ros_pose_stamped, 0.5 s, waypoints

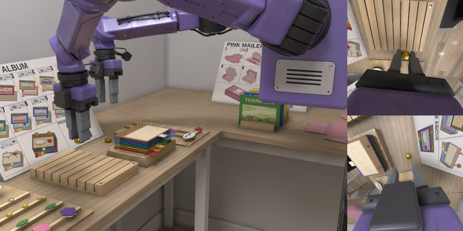R 643 -110 113, -8 9 -99, 98 -18 -9, 40. L 535 203 102, -1 -6 -100, -97 23 0, 23. Base. Camera -8 974 400, 35 -90 -26, -93 -37 1
right_pose: {position: {x: 0.6432, y: -0.1096, z: 0.1126}, orientation: {x: -0.768, y: -0.638, z: 0.000, w: 0.061}}
right_gripper: {position: 0.0401}
left_pose: {position: {x: 0.5354, y: 0.2027, z: 0.1021}, orientation: {x: 0.621, y: -0.783, z: 0.019, w: 0.024}}
left_gripper: {position: 0.0227}
base: {forward: 0.0000, left: 0.0000, turn_left: 0.000}

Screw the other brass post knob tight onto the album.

right_pose: {position: {x: 0.6454, y: -0.1110, z: -0.0153}, orientation: {x: -0.741, y: -0.672, z: 0.000, w: 0.001}}
left_pose: {position: {x: 0.5357, y: 0.2066, z: 0.1023}, orientation: {x: 0.619, y: -0.785, z: 0.001, w: 0.002}}
left_gripper: {position: 0.0000}
